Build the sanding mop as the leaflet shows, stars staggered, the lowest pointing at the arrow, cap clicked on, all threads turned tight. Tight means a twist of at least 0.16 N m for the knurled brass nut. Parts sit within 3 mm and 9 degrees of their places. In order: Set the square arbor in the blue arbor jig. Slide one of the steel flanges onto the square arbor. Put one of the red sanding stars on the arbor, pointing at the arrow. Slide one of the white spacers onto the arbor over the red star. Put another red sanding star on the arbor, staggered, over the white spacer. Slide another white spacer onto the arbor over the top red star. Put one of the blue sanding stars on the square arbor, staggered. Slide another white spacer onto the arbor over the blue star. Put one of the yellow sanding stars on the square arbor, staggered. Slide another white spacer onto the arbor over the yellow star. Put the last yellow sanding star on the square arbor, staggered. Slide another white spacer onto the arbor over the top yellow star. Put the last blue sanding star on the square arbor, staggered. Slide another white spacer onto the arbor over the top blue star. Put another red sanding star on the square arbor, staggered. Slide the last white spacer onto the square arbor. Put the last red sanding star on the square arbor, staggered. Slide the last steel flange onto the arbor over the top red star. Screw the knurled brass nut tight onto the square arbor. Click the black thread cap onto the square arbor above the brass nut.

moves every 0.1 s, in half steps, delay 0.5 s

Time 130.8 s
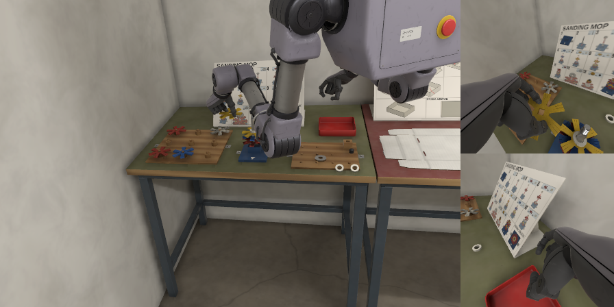C529 R585650623464591480459504591021t515522609i523571610m505544574r489540566l473537559e626610532 L483633573532591525568497426018t514478624i522433625m505456563r488458556l472460551e518617474

L510526501
hold
hold
hold
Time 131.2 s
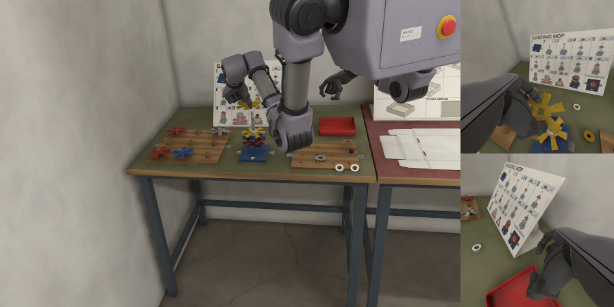C529 R585650623464591480459504591021t515522609i523571610m505544574r489540566l473537559e626610532 L499628574537591517548496412019t514478624i522433625m505455562r488457555l472460551e528617480

L502504502497498510500
L503510506496498518500
L505520507496498514500
L502528502
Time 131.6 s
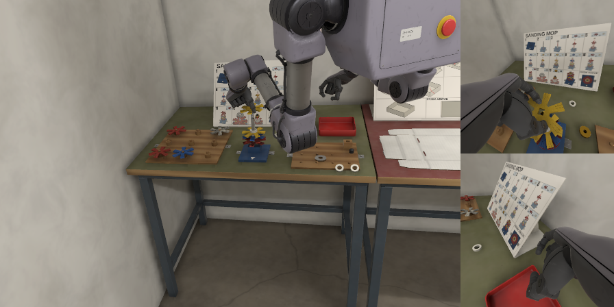C529 R585650623464591480459504591021t515522609i523571610m505544574r489540566l473537559e626610532 L501632575538591515545496411019t514478624i522433625m505455562r488457555l472460551e530617479

L498536500
L500540500
L502532500
L500524500
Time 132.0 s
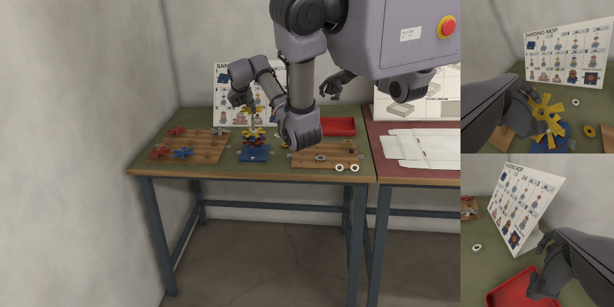C529 R585650624464591480459504591021t515522609i523571610m505544574r489540566l473537559e626610532 L501634575531594514546498411019t514478624i522433625m505455562r488457555l472460551e534616481

L498516500
L500514500t504483497
L500508500
hold
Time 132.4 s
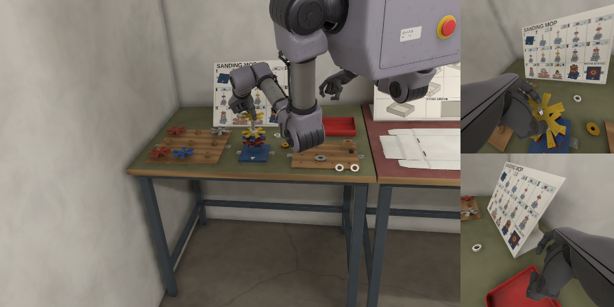C529 R585650624464591480459504591021t515522609i523571610m505544574r489540566l473537559e626610532 L501641576530594513546498411019t514478624i522433625m505455562r488457555l472460551e536617479

hold
hold
L500526500
L500552500
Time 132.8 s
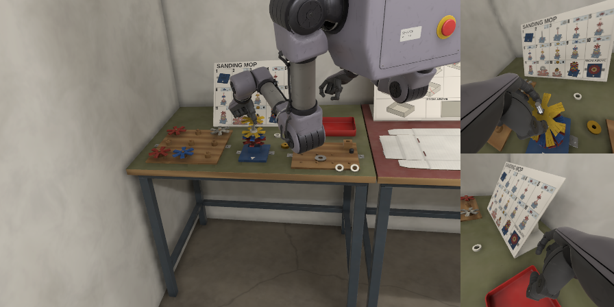C529 R585650623464591480459504591021t515522609i523571610m505544574r489540566l473537559e626610532 L501645575530594513546498411019t515478624i522433625m505455562r488457555l472460551e536617478

L500552498
L500530498
L500512500
hold
hold
